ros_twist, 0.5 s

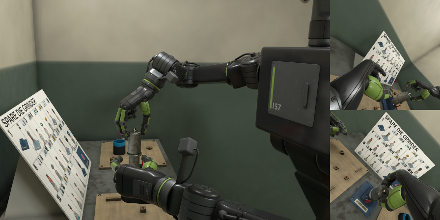R 434 -266 158, -2 -1 -100, 100 3 -2, 33, tips 16 22 124, 24 70 126, 6 71 125, -9 40 60, -21 40 54. L 498 -25 162, -18 -98 0, -98 18 0, 25, tips 15 -19 124, 15 -74 125, 7 -43 74, -10 -40 66, -21 -39 59. Base. Camera 651 617 415, -33 -92 -20, -94 33 2

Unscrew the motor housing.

right_twist: {linear: {x: 0.000, y: 0.000, z: 0.000}, angular: {x: 0.03, y: 0.00, z: 1.78}}
right_gripper: {position: 0.018}
right_thumb: {thumb_x: 0.000, thumb_y: 0.011, thumb_z: -0.004}
right_index: {index_x: 0.000, index_y: -0.007, index_z: -0.003}
right_middle: {middle_x: 0.000, middle_y: -0.004, middle_z: -0.002}
right_ring: {ring_x: -0.002, ring_y: 0.002, ring_z: -0.004}
right_little: {little_x: -0.001, little_y: 0.003, little_z: -0.005}
left_twist: {linear: {x: 0.000, y: 0.000, z: 0.000}, angular: {x: 0.00, y: 0.00, z: 0.00}}
left_gripper: {position: 0.024}
left_thumb: {thumb_x: 0.000, thumb_y: 0.000, thumb_z: 0.000}
left_index: {index_x: 0.000, index_y: 0.000, index_z: 0.000}
left_middle: {middle_x: 0.000, middle_y: 0.000, middle_z: 0.000}
left_ring: {ring_x: 0.000, ring_y: 0.000, ring_z: 0.000}
left_little: {little_x: 0.000, little_y: 0.000, little_z: 0.000}
cmd_vel: {linear: {x: 0.000, y: 0.000}, angular: {z: 0.000}}
